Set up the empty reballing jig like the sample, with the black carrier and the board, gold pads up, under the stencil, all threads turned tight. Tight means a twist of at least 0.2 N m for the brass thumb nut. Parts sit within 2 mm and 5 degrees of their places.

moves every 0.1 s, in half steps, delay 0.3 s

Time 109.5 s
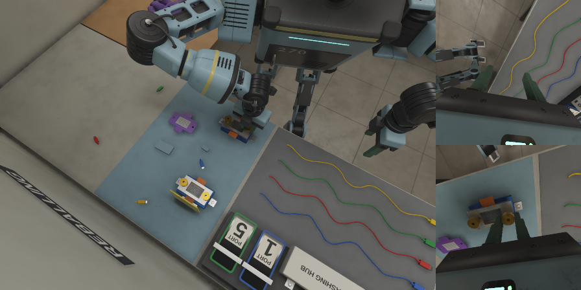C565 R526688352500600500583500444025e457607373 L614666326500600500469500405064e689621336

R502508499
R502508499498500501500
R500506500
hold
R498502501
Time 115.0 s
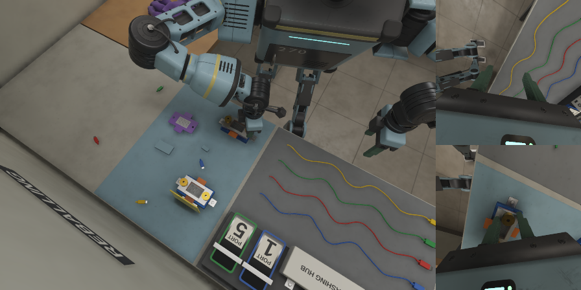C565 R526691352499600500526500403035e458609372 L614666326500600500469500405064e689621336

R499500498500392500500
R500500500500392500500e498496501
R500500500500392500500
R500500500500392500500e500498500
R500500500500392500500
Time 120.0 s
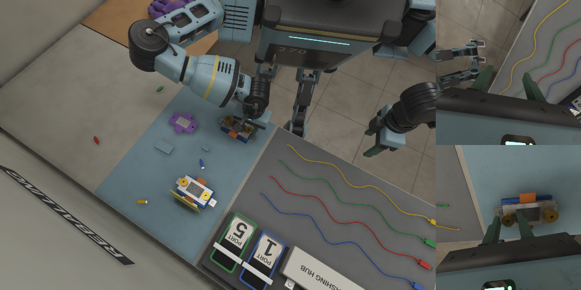C565 R526691352499600499403500522035e457611372 L614666326500600500469500405064e689621336

R500500500500392500500
R500502500500392500500
R500500500500390500500e504498499
R500500500500392500500
R500500500500392500500e502500499
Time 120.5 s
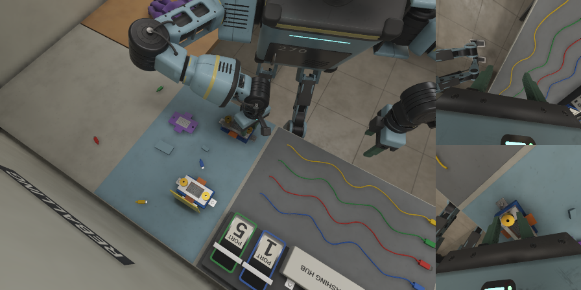C565 R526691352499600499430499428035e457610372 L614666326500600500469500405064e689620336

R500500500500392500500
R500500500500392500500e503494501
R500500500501392502500
R501498502501392502500e501498497
R500496500500392500500
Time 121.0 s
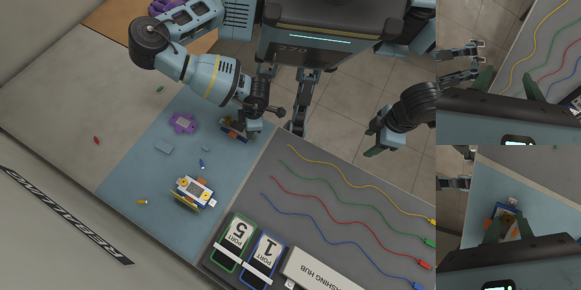C565 R526692352500600499526499403035e458609372 L613666326500600500469500405064e689621336

R498504501500392500500e502500499
R500504500500392500500
R500498500500392500500
R500498500500392500500e499494503
R500500500500392500500
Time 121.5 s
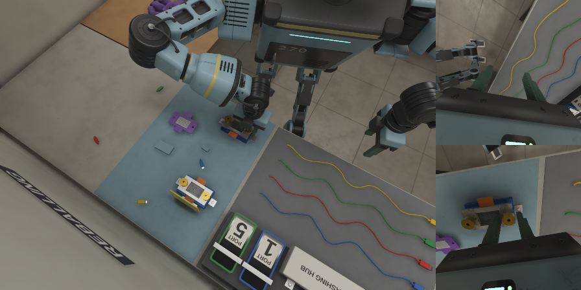C565 R526692352499600499596501473035e458608371 L614667326500600500469500405064e689621336

R500498500500392500500e502502499
R500498500500390500500
R500502500502406499478
R500502500500484500500e498500501
R500500500500564500500
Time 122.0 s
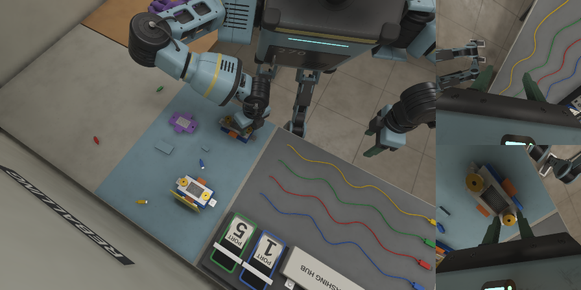C565 R526691352499600499573501568035e458607372 L614666326500600500469500405064e689621336

R499500498500602500500e496504501
R499500498500610500500
R499500498500608500500e496508501
R499500498500608500500
R499500496498608501500e496504501
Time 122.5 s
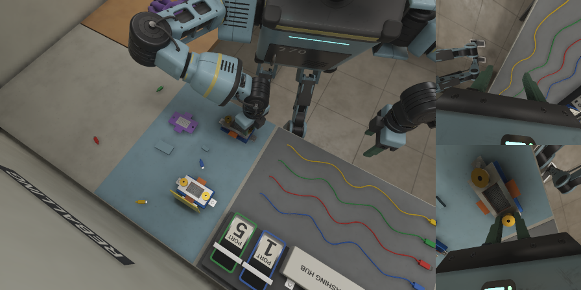C565 R526692352500600500588501547026e458607372 L614666326500600500469500405064e689621336

R497500497498608501500
R497500497500610500500e500508500
R497500497500610500500
R497500499500608500500e499504503
R497500499501608502500
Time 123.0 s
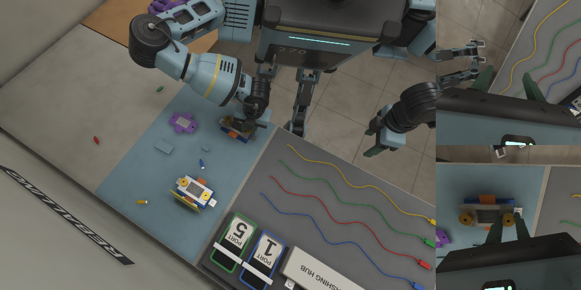C565 R527692352500600499586500449026e458609372 L614666326500600500469500405064e689620336

R497500499501608502500e497508499
R497500499500608500500
R499500498500608500500e498502501
R499500498501608502500e501508497
R499500498501610502500
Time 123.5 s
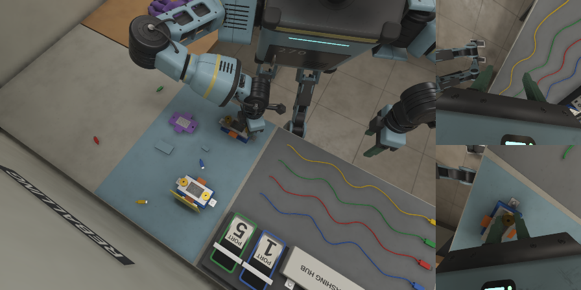C565 R526692352500600499501499400025e457610372 L614666326500600500469500405064e689620336

R499500498500610500500e498504501
R499500498500608500500
R499500498498608501500e496506501
R499500498498608501500
R499500498500608500500e496506501
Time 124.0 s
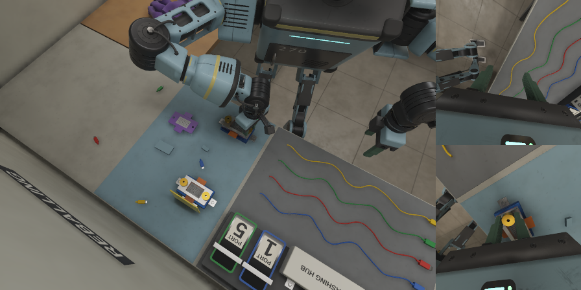C565 R526692352499600500415499448025e457611372 L614667327500600500469500405064e689621336

R497500499500608500500
R497500499500608500500e496506501
R497500499500608500500
R497500499500610500500e499508503
R497500499500610500500
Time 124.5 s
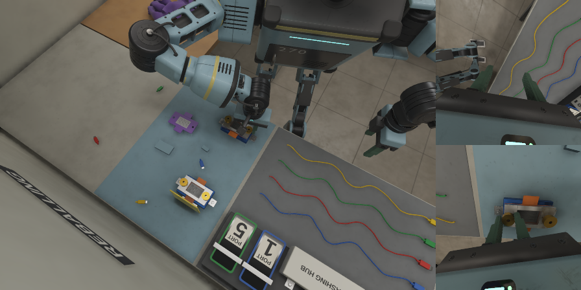C565 R526692352499600500411500546025e457613372 L614666326500600500469500405064e689621336

R497500499500600500500e500506500
R497500499500562500500
hold
R497500499499504503500
hold
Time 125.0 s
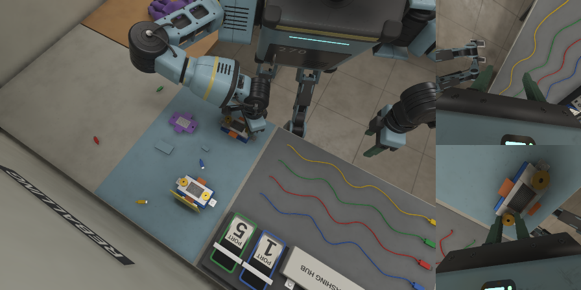C565 R527692352500600500487500599025e456614372 L614667326500600500469500405064e689622336

hold
R497500499500454500510e499502503
R497500499500408500500
R498500501500392500500e501492497
R500500500500390500500
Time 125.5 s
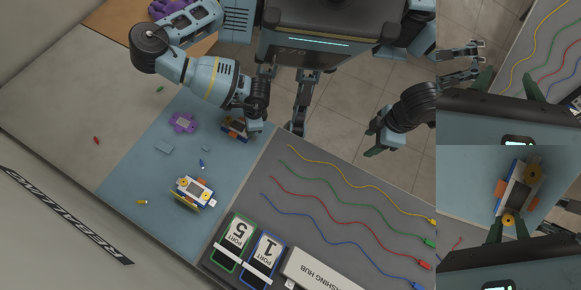C565 R526692352499600499487501599025e456614372 L614666326500600500469500405064e689621336

R500500500500390500500e501498497
R500500500500392500500
R500500500500392500500e502494499
R500500500500392500500
R500500500500392500500e502498499
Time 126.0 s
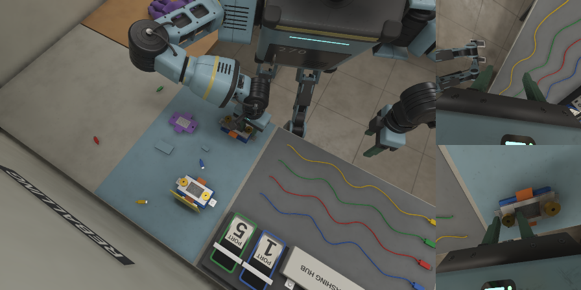C565 R526692352499600499409500541035e456612372 L614666326500600500469500405064e689621336

R500500500500392500500
R500500500500392500500e500494500
R500500500500392500500
R500500500500392500500e502498499
R500500500498392501500
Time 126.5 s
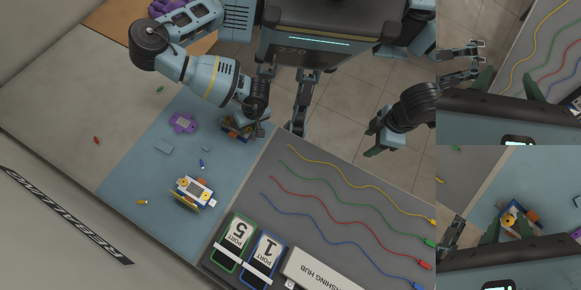C565 R526692352500600499418499443035e457611372 L614666326500600500469500405064e689621336

R500500500498392501500e500496500
R500500500500392500500
R500500500501392502500e503498497
R500500500500392500500
R500500500500392500500
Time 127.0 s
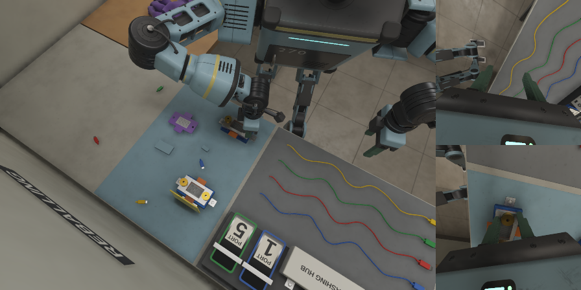C565 R526692352500600499506499400035e457609372 L614666326500600500469500405064e689621336

R500500500500392500500e502496499
R500500500500392500500
R500500500500392500500e500498500
R500500500500392500500
R500500500500392500500e500498500
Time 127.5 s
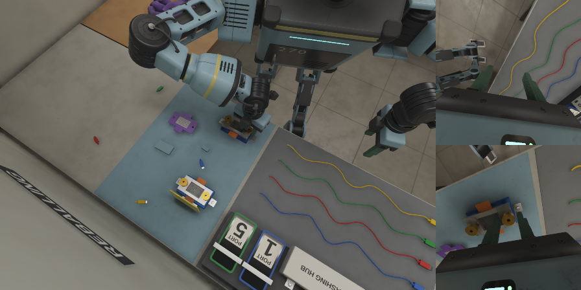C565 R526692352499600499589500454035e458608372 L614667326500600500469500405064e689621336

R500500500500392500500
R500500500500392500500e500498500
R500500500500392500500
R500500500500406500478
R500500500500482500500e498502501
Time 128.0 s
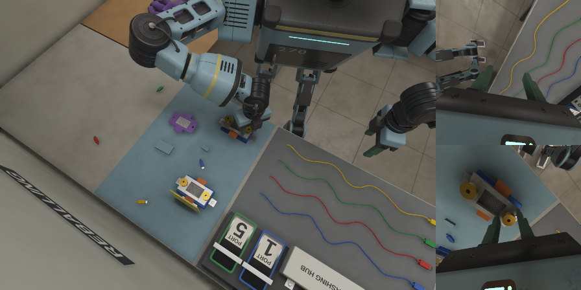C565 R526692352499600499585501552035e459607371 L614666326500600500469500405064e689621336

R500500500500564500500
R499500498500602500500e496506501
R499500498500610500500
R499500498500610500500e498506501
R499500498498610501500
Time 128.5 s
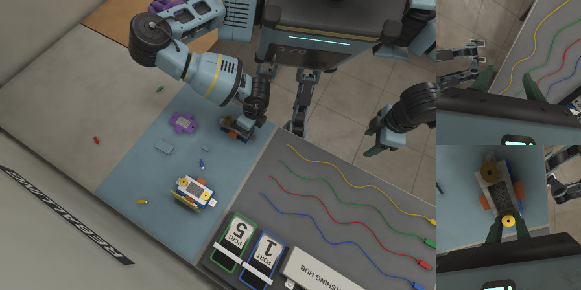C565 R526692352499600500576501565026e459607371 L614666326500600500469500405064e689621336

R499500496498608501500e496504501
R497500497500608500500
R497500497500610500500e497504503
R497500497500608500500
R497500497498608501500e498506501
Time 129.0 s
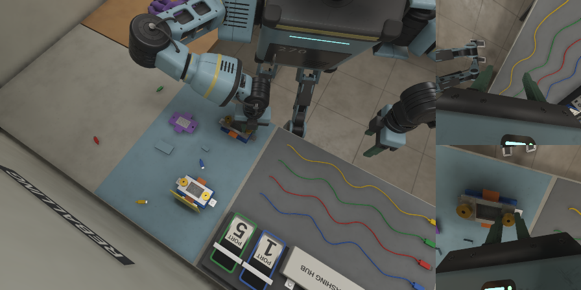C565 R527692352499600499595500468026e458608372 L614667327500600500469500405064e689621336

R497500497499608503500
R497500499500608500500e500508500
R497500499500610500500
R497500499500610500500e500508500
R497500499501608502500
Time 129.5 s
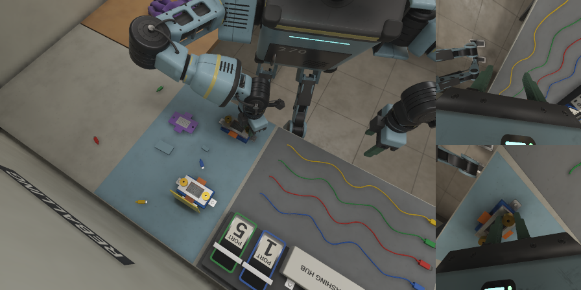C565 R527692352500600499522499402026e458610372 L614666327500600500469500405064e689621336

R497500499500608500500e500508500
R497500499500608500500
R497500499500608500500
R498500501500608500500e496508501
R498500501500608500500
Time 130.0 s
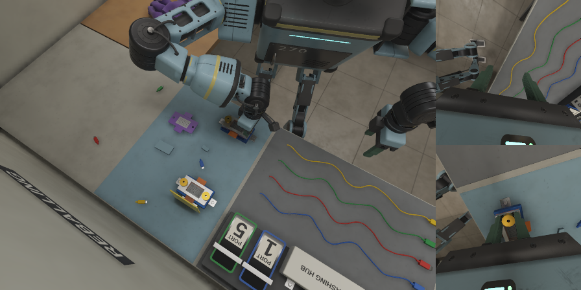C565 R527692352499600499427499431026e457611372 L614667326500600500469500405064e689620336

R498500501500610500500
R498500501500608500500e496506501
R498500501500608500500
R498500501500608500500e497506503
R500500500500608500500
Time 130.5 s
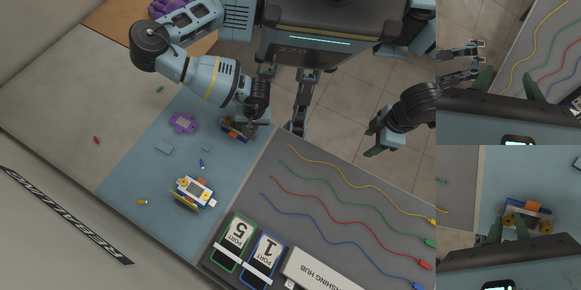C565 R526692352499600499404499527026e457612372 L614666326500600500469500405064e689621336

R500500500500608500500e498506501
R500500500500602500500
R500500500500564500500
hold
hold
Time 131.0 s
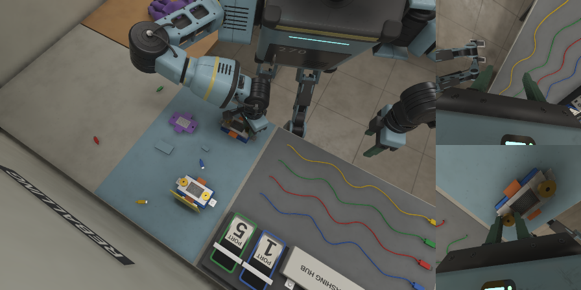C565 R526692352499600499472500596026e456614372 L614666326500600500469500405064e689621336

hold
R500500500500454500510e498502501
R499500498500408500509
R500500500500394500500e499496498
R500500500500394500500
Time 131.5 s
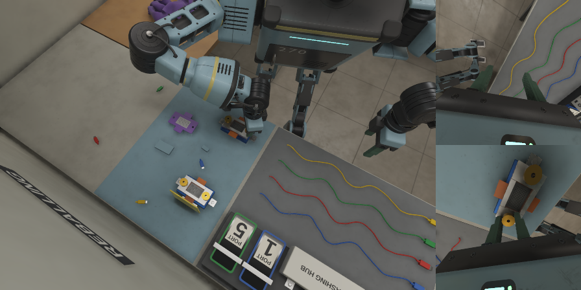C565 R526692352499600499486500599026e456614372 L614666326500600500469500405064e689621336

R500500500500392500500e499496498
R500500500500392500500
R500500500500392500500e500498500
R500500500500392500500
R500500500500392500500e504498499
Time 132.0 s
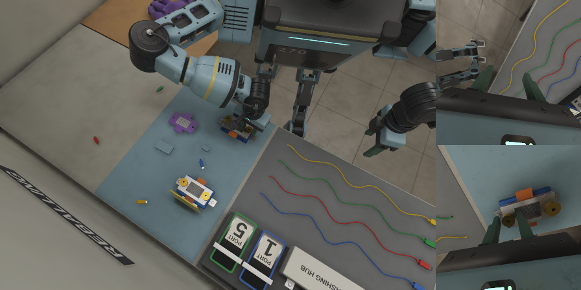C565 R526692352499600499409500541035e457612372 L614666326500600500469500405064e689621336

R500500500500392500500
R500500500500392500500e504498499
R500500500501392502500
R500500500501392502500e503498497
R500500500500392500500
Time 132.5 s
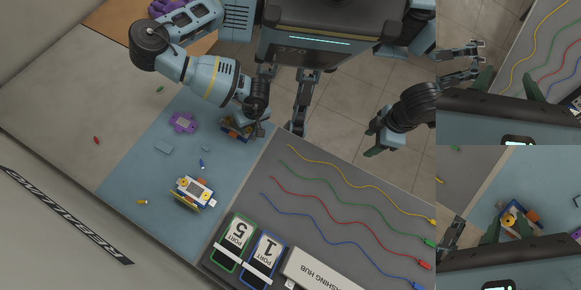C565 R526692352500600499418499443035e457611372 L614666326500600500469500405064e689621336

R500500500500392500500
R500500500500392500500e504496499
R500500500500392500500
R498500501500392500500e499498503
R500498500500392500500
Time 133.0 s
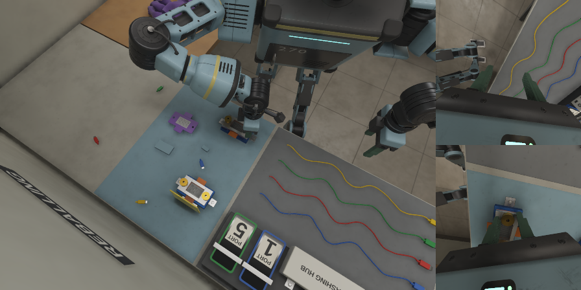C565 R526692352499600499506499400035e458609371 L613666326500600500469500405064e689621336

R500500500500392500500
R500500500500392500500e500494500
R500500500500392500500
R500500500500392500500e502496499
R500500500500392500500
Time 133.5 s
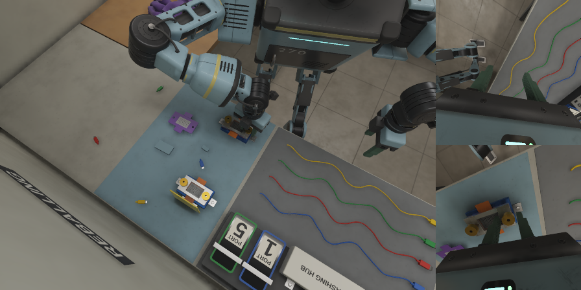C565 R526692352499600499589500454035e458608372 L614666326500600500469500405064e689621336

R500500500500392500500e498500501
R500500500500392500500
R500500500500392500500e502496499
R500500500500408500478
R500500500500484500500
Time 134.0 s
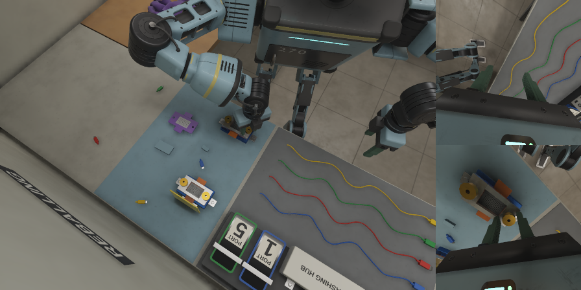C565 R526692352499600499585501552035e459607371 L614666326500600500469500405064e689621336

R499500498500564500500e498506501
R499500498500600500500
R499500498500608500500e498506501
R499500498500610500500
R497500499498610501500e500508500
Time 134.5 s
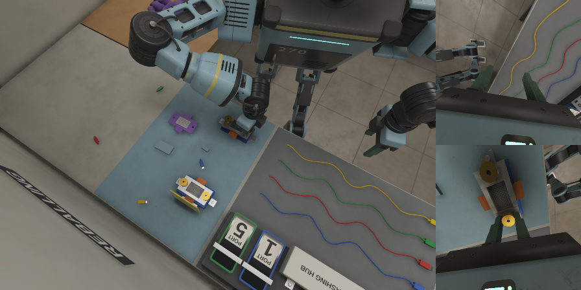C565 R526692352500600500577501564026e459607371 L614666326500600500469500405064e689621336

R497500499499608503500
R497500499500608500500e500508500
R497500499500610500500
R497500499500608500500
R497500499500608500500e499506503
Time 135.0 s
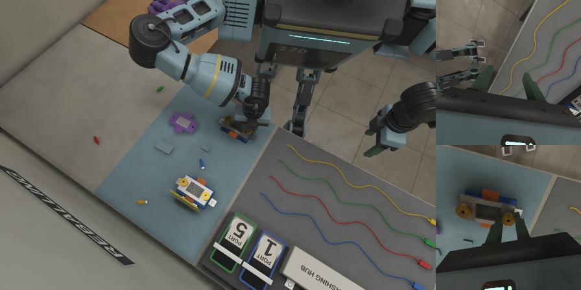C565 R526692352499600499595500467025e458608371 L614666326500600500469500405064e689620336

R497500499500610500500
R497500499500610500500e498510501
R497500499500608500500
R499500498500608500500e498502501
R499500498501608502500
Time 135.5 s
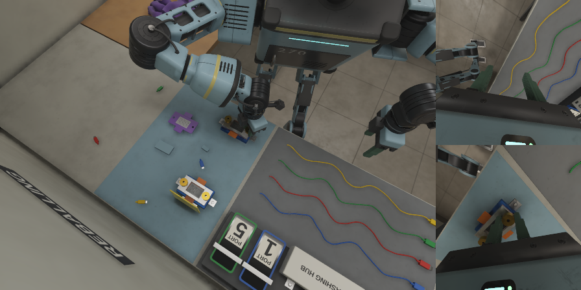C565 R526692352500600499521499402025e457610372 L614666326500600500469500405064e689621336

R499500498500608500500e496506501
R499500498500610500500
R499500498500610500500e498506501
R499500498500608500500
R499500498500608500500e496508501
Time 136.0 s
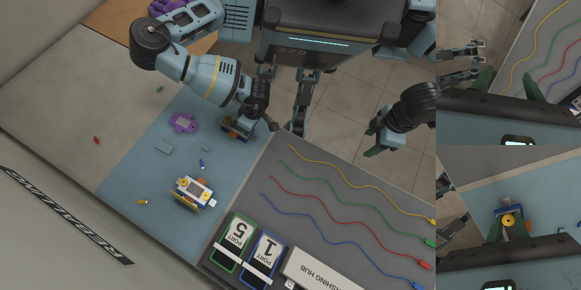C565 R526692352499600499427499432025e457611372 L614666326500600500469500405064e689621336

R499500498500610500500
R499500498500610500500e497506499
R497500499500604500500
R497500499500580500500e499508503
R497500499500552500500
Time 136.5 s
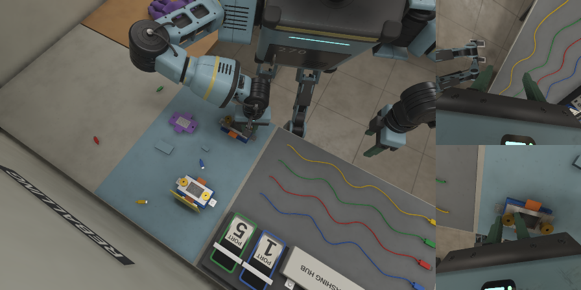C565 R526692352499600499404500527025e457612372 L614666326500600500469500405064e689621336

R497500499500540500500
R499500498501538502500
R499500498501538502500e501502497
R500500500500500500500
hold
